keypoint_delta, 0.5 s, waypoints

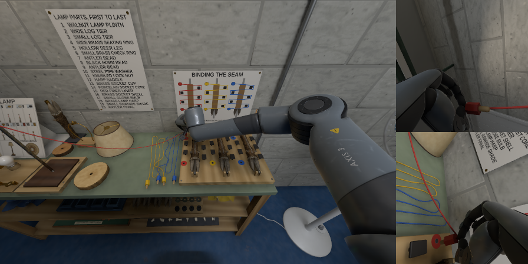R -63 454 561, 20 90 38, -75 -10 65, 0, tips 17 37 108, 24 51 109, 6 44 69, -13 41 62. L -726 -280 161, -87 12 48, -25 73 -64, 0, tips 18 -38 107, 24 -52 109, 6 -44 69, -13 -41 61. Base. Head 0 40. Camera 1285, 0 64 77, 100 0 0

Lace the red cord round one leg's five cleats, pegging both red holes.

R500501501t501502499i500498498m500500500r500500500 L500500502498503498501497503t500499500i500501499m500500499r500500500 B500500500
